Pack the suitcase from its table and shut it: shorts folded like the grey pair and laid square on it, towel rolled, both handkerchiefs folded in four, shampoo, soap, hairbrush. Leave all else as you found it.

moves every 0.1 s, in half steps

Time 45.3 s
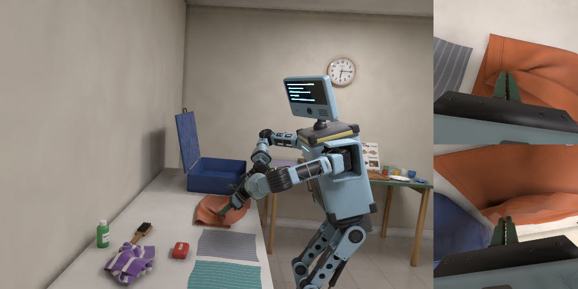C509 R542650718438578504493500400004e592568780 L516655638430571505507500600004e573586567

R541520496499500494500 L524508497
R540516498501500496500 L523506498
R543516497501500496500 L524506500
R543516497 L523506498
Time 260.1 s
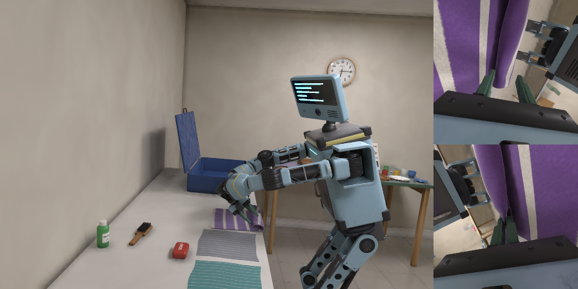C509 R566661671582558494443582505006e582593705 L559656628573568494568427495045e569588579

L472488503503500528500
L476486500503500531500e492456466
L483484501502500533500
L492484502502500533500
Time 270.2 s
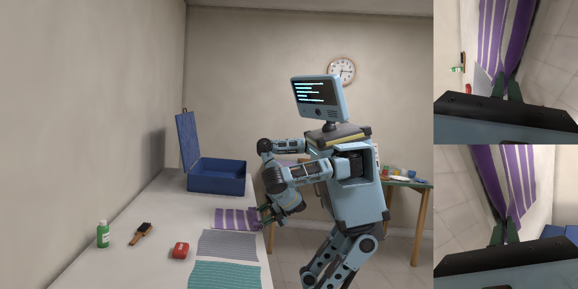C509 R570661671422562506438421505008e579576713 L568662627419559507559581495009e569589573

hold
R516496498499500497500 L513496499498500492500
R531494497500500493500 L527492499498500484500
R539496495499500487500 L536494497499500480500
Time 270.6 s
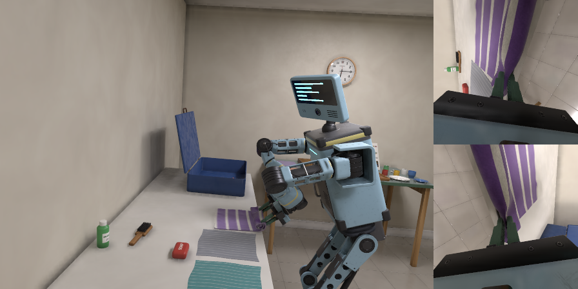C509 R574660670424565506435424506008e579576713 L572661627424565506565576495009e569588572

R541498496499500483500 L537500496498500477500
R543500497498500477500 L537500496500500476500
R541502496497500472500 L536500497499500473500e498488484
R531502497498500470500e501472520 L527502499497500472500e497482483
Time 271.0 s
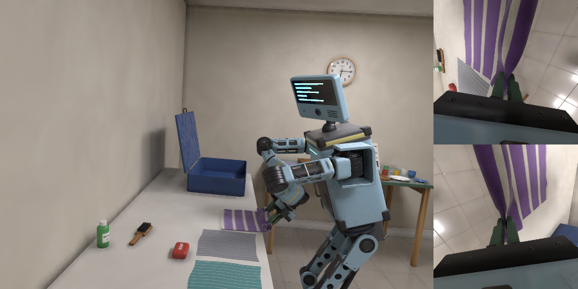C509 R583660669437577505423437507007e579574715 L579661626438578505578563493009e569586569

R521500497498500467500e503466524 L520502499497500472500e498480477
R510498499497500469500 L508498498498500470500e498474470
R502496501497500469500e511474548 L500496500498500470500
R494492501498500467500e515482556 L494492501498500470500
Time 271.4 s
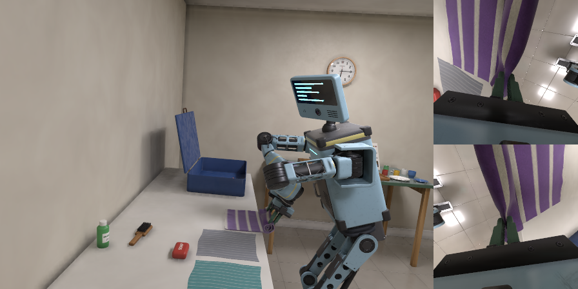C509 R585659669456590504411456507007e580568722 L581660625456590504589544492009e568581563

R492490502498500467500 L493488503498500467500
R492488502498500467500 L493486500497500464500
R490486501496500466500 L491486499498500467500
R490488501496500466500 L492488502498500467500
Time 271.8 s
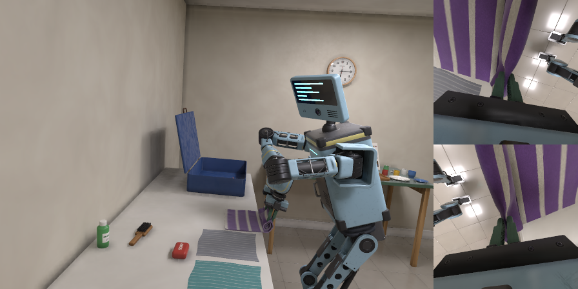C509 R583657669479598502403479508007e583561731 L579657625479598501597521492008e569574557

R490490501496500466500 L492490502497500464500
R489494502497500464500 L489492502498500463500
R486496503496500463500 L487496501498498463500
R484498502497500462500 L487498501498500463500e500500500
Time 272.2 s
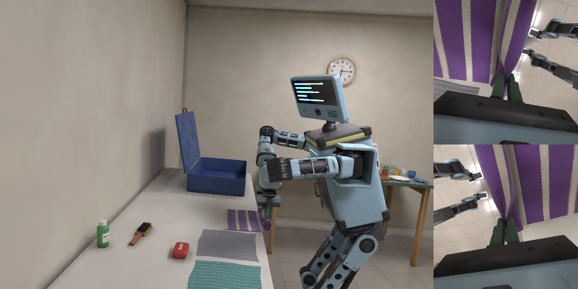C509 R580655670505600499400505508007e584559734 L576656626506600499599494492008e569572554

R483498503497500462500 L484496502498500463500
R482498502497500462500 L482496502498500463500
R481500504497500462500 L483498501497500462500
R481500504498500463500 L483500501497500462500
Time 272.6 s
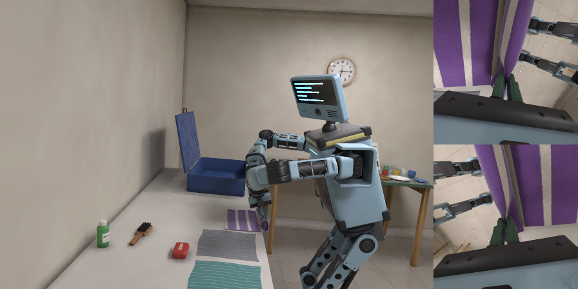C509 R576655670533594497406533508007e584565734 L572655626534594497594466492008e569575556

R482500502498500463500 L482500502497500464500
R483502501497500464500 L484502502497500464500
R483504503497500464500 L484504502497500464500
R483508503497500464500 L484508502497500464500
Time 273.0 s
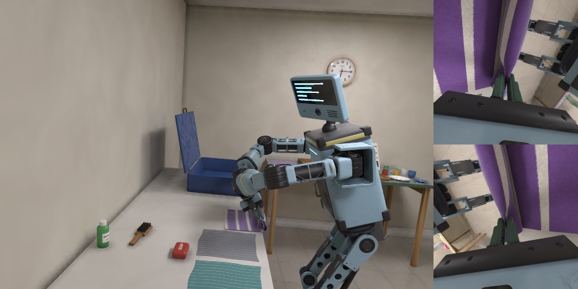C509 R572655670557582495418557507007e582574728 L569656627557582495582442493008e569582563

R483510503497500464500 L484510502498500467500
R484512502498500467500 L483512501498500467500
R484514502498500467500 L483514501498500467500
R486516503498500470500e499546427 L484516502497500469500
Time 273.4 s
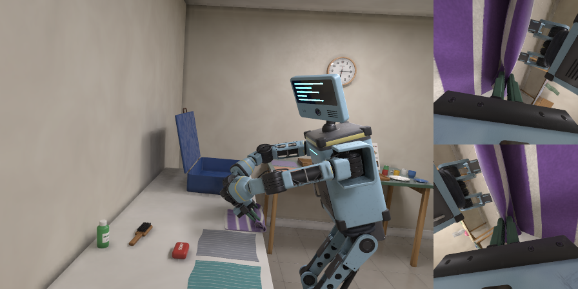C509 R568658671576565493435576505006e581585717 L565659627576565494565424495008e570591575

R486516503499500473500e502548417 L486516503497502472500
R489510502499498480500e507540435 L490510501498500482500
R497506501e504522469 L498506499498500492500
Re502502494
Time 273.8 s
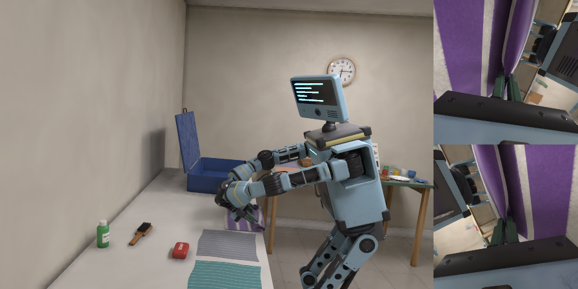C509 R566660671583556493444583504006e581593705 L563660627583556493555417495008e572597587

hold
hold
hold
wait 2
R502492501500500500500 L502492501499500502500
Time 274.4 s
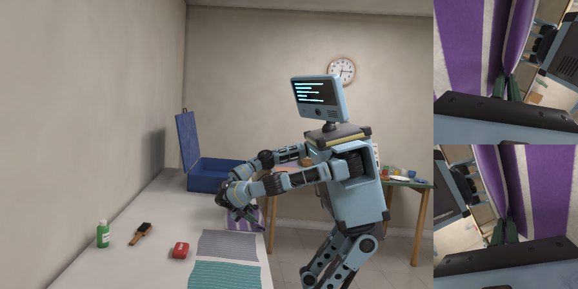C509 R566660671583556493444583504006e581593705 L563660627583556493556417495008e572597587

R504484501 L504486501501500503500
R507484500499500502500 L508486498
R513490499 L513490499e495486479
R519496496 L518494498e495486475
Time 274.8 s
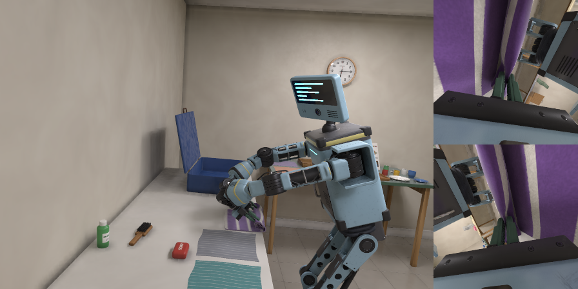C509 R568657671582557493443582504006e581589710 L565658627582557493557418495008e571594582

R526500498 L526498498500500500500e497494472
R527502496 L528502497
R523502498500502500500 L524502497
R514506500 L514506497
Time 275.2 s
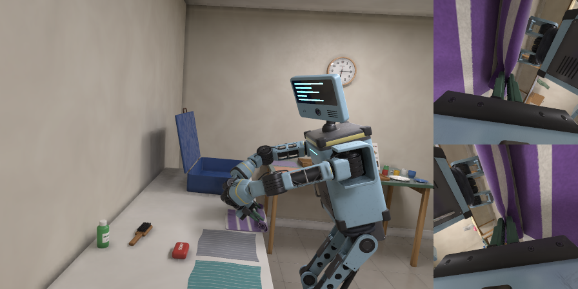C509 R573657670582557493443582505006e581587715 L571658627581558493558418495008e570593576

R504508501501500503500 L504508501499500502500
R500512500 L500512500499500504500
R498514499501500506500 L501514498
R501512498 L501512498501500503500
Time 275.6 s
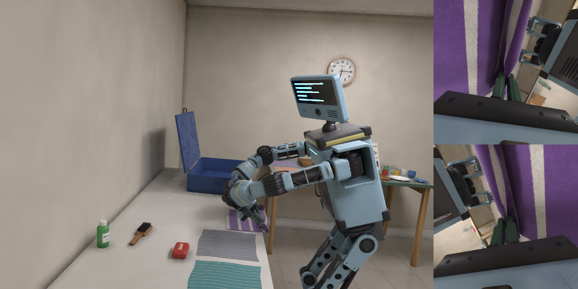C509 R574660670580559493441580505006e581588715 L571660626580560493559420495008e571594575

hold
hold
R499500502
R497498501 L497498501
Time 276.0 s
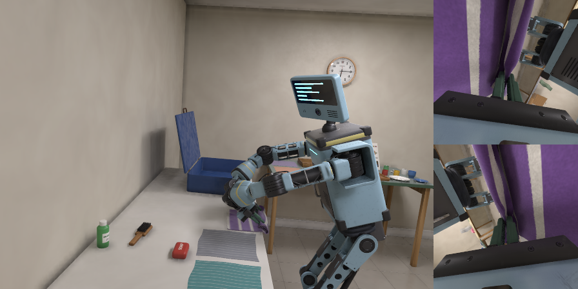C509 R574660670580560493440580505006e581588716 L571661626579560493560420495008e571594575

R494488501500500507500 L494488501500500507500
R490478501500500514500 L492478502501500513500
R487470501502500518500 L490470501502500518500
R488468499502500518500 L489468502501498520500
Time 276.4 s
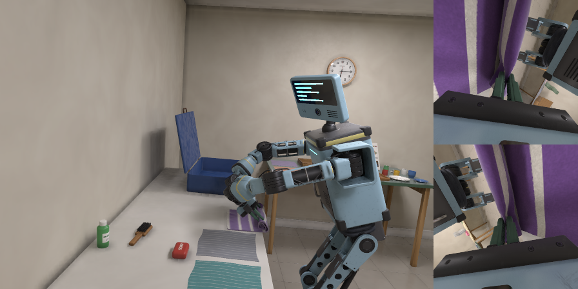C509 R572655670573568494432573506006e581582719 L569656627573568494568427494008e569590571

R487464501502500523500 L487464501502498523500e492454473
R487462501500500524500 L487462501502500523500e492450473
R487458501502500526500 L487460501502500526500
R489458502503500528500 L489460502503500528500
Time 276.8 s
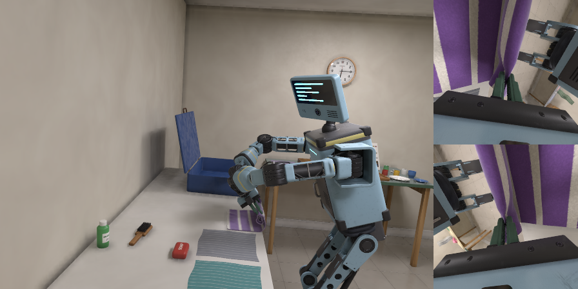C509 R569647671559581495420559507006e581571726 L567648627559580495580440494008e568580565

R484452502502500530500 L487452501502500530500
R486452500501500527500e510442521 L487452501501500527500
R484452502502500526500e510440514 L484450502502500526500
R482448502502500526500 L482448502502500526500
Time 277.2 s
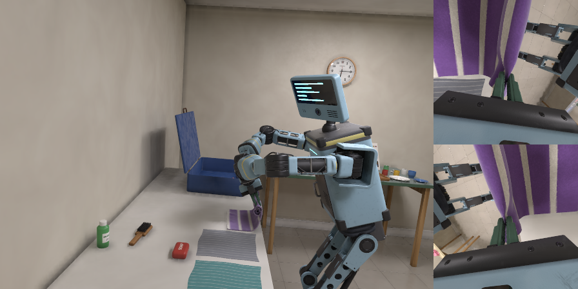C509 R566636671541591496409541508006e583558731 L563637627542591497591458493008e568569559

R480444501503500524500 L480446501502500526500
R476438500502500523500 L476440503502500523500
R472434503503500521500 L472434503502500523500e506448492
R468430505503500521500 L469432503502500523500e507442497
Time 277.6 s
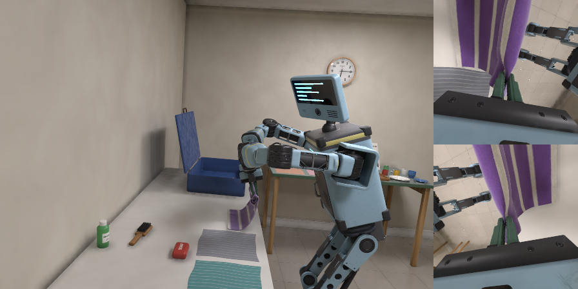C509 R561624671527596498404527508006e586547734 L559625628527596498596473492007e569559557

R464430503501500520500 L464432503501500520500
R462434503501500520500 L462434503501500520500
R461442505502500518500 L459440504502500518500
R459448504502500516500 L459448504501500517500
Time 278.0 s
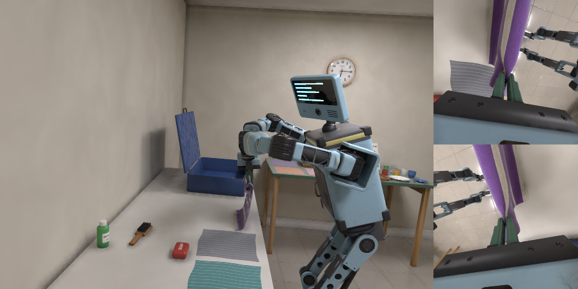C509 R553610672513599499401513508006e590538734 L551611629513599499599487492007e571550556

R456458504502500516500 L456458504500500514500
R453464505503500514500 L453464505500500514500
R448470506501500513500e500486486 L449470504501500513500
R451476505501500510500e497490483 L449478504502500511500
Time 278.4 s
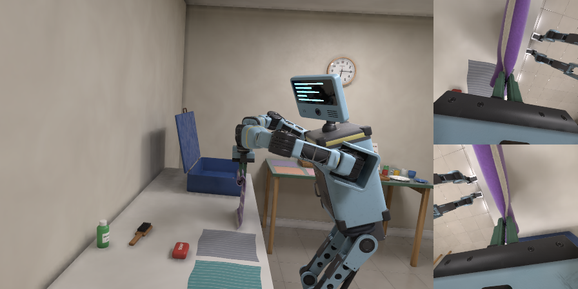C509 R542601673502600500400502509006e590535732 L539602630503600500600497492007e571546559

R469486503500500507500 L467488502502500508500
hold
L500500500
R500500500
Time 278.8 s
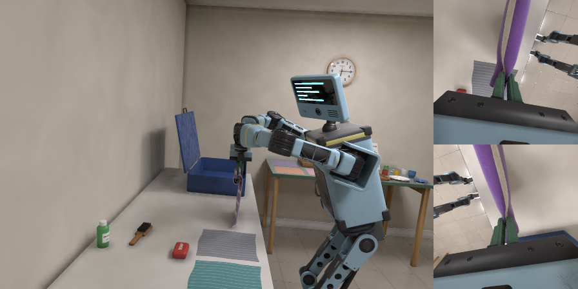C509 R539600674500600500400500509006e590534731 L537601630500600500600500492007e571546560

hold
hold
hold
hold
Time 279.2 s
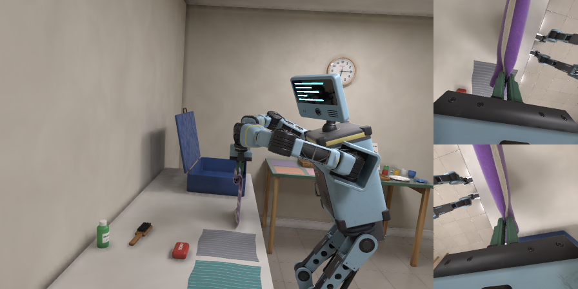C509 R539600674500600500400500509006e590534731 L536601630500600500600500492007e571545560

hold
hold
B506499500
B519498500
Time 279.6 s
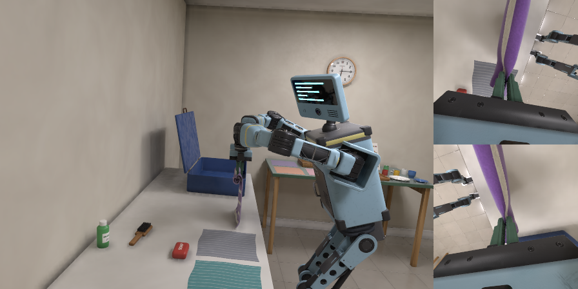C509 R538599674500600500400500509006e589534731 L536600630500600500600500492007e570545560

B534496500
B546494500
B553493500
B550493499
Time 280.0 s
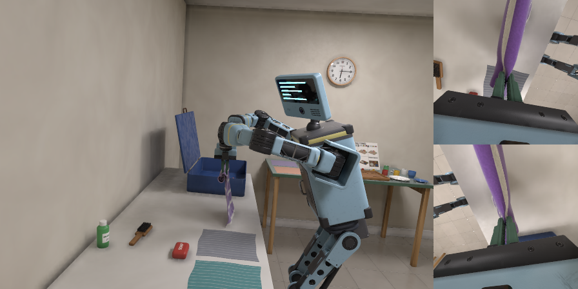C509 R517600679500600500400500509006e571534735 L514601635501600500600499492007e552545564

B542495499
B527497500
B511499500
hold
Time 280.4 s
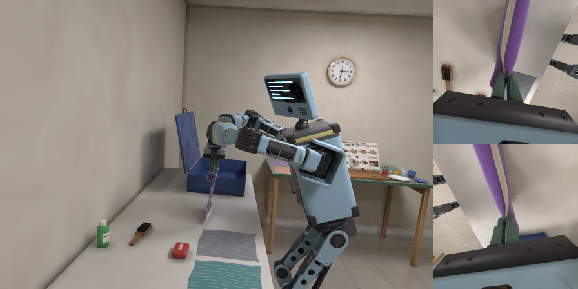C509 R507600681500600500400500509006e558534738 L504601637501600500600499492007e539545567

hold
hold
hold
hold
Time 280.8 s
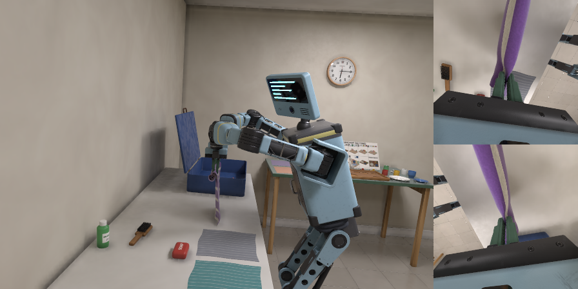C509 R508600681500600500400500509006e559534738 L505601637501600500600499492007e540545567

hold
hold
L502500501500500500500
hold
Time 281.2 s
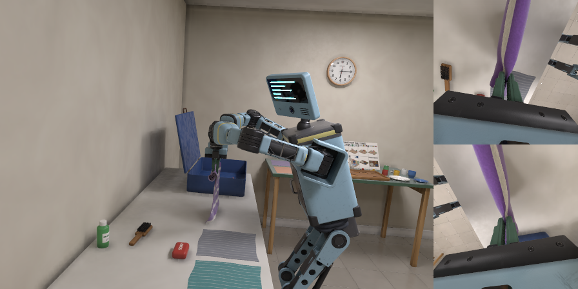C509 R508600681500600500400500509006e559534738 L505601637501600500600499492007e539546567

R500502500
R514516497 L514516497
R534538496 L532538495501500503500
R545554497 L545554494499500504500
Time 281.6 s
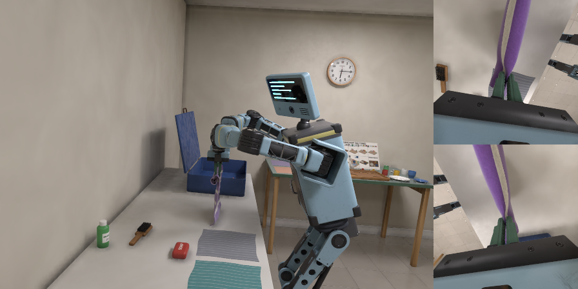C509 R513606680500600500400500509006e559535739 L510606636500600500600500492007e539547565

R548556496501498503500 L548556496
R549556495 L548556496501500503500
R550556493501500503500 L551556496501500503500e501514484
R550558493501500503500e500508507 L552556494499500504500
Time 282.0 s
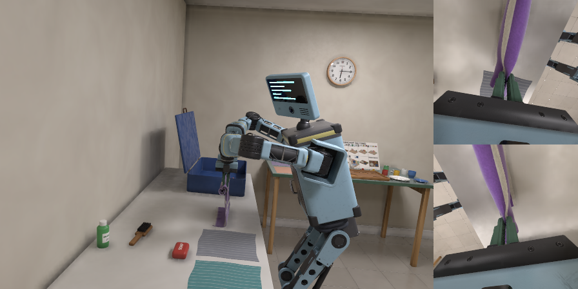C509 R524618679498600500400498508006e559538743 L521619635498600500600502492007e539551561

R552556494501500503500e499506504 L552556494
R551554496e498510506 L551556496501500503500
R551556496499500502500e494516498 L551558496
R549554495e493514496 L548554496
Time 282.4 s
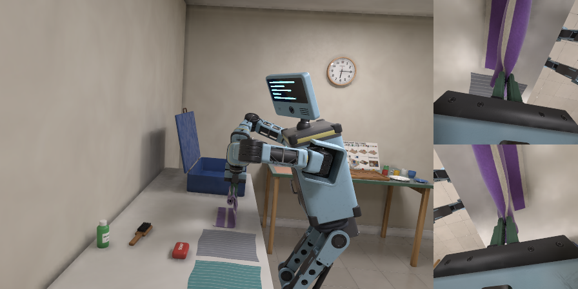C509 R535631678497600500400497508005e559541743 L532632634497600500600503492007e539556559

R552556494 L551556496
R552556494 L552556494
R555560493 L555560493498500499500
R552554494499500497500 L549554495
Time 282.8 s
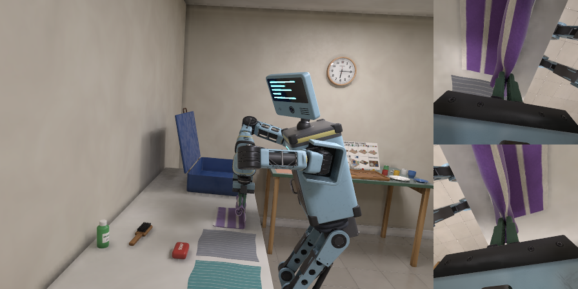C509 R547643677497600500400497508005e556546741 L544644633498600500600502492007e539563560

R551552496 L548550496501500498500
R545546497499500497500e488526485 L545544497499500497500
R539538495499500497500 L541538496499500497500
R534530496499500497500 L534530496499500497500
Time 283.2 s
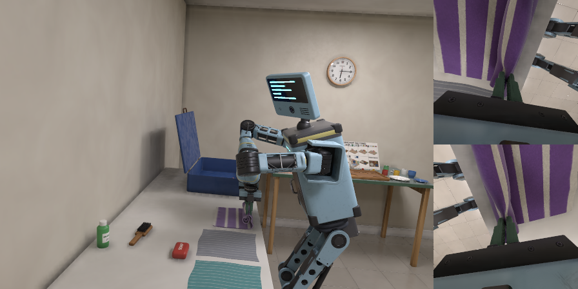C509 R555652676499600500400499508005e553552738 L552653632500600500600500492007e538570561

R531524497501500496500 L528524497501500496500
R526518498500500493500 L524518497499500494500
R520512499500500493500 L521514497499500494500
R513508499499500494500 L513508499499500494500
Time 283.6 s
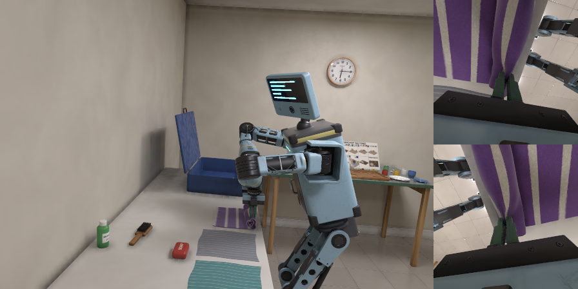C509 R561656675504600500400504508005e552556737 L558657632504600500600496492007e538573562

L506504499
hold
hold
R493502503499500487500e502514511 L493500500499500487500
R486502503500500476500e506530523 L487500501500500476500e501498496
